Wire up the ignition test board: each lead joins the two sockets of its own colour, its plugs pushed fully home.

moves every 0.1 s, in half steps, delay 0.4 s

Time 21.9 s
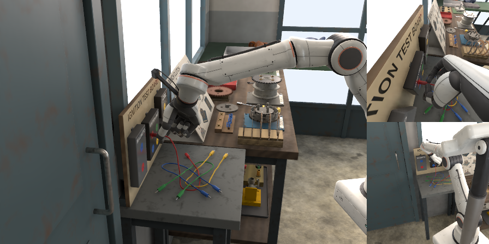C524 R482645535449586494532526591000t522555654i526577656m509563589r486560580l469559573e610565506

R506498499t502507496i501493497
Rt502506497i501495498
Rt502505497
Rt502505498i501496499m500500501r500500501l501500501
Rt501504498m500500503r500499503l501499502
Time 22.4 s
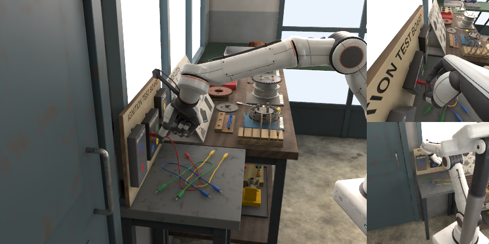C524 R482645535449586493531526592000t523554655i526576656m509564589r486561579l468559572e611564506

Rt501504498i500497499m500499504r500499502
Rt501501498i500501499m500499506r500498503l501498503
Rt501494499i499509499m500500506r500496505l502496504
Rt500489501i498514500m500499511r500499508l501498506
Rt500490500i498513500r500499506
Ri499507500m500499507r500500504l500500504
Rr500500503
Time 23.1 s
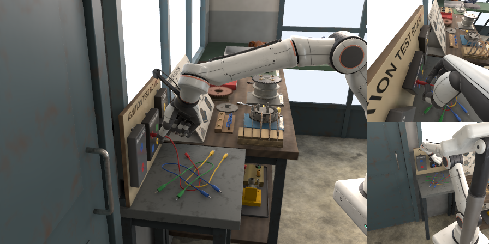C524 R483644535449586493531525592000t524553655i526577657m509563593r486560581l469558574e611564506

Rm500500502r500500503l501500502
Rr500500503l501500503
Rr500500503
Rl500500502
R503496501
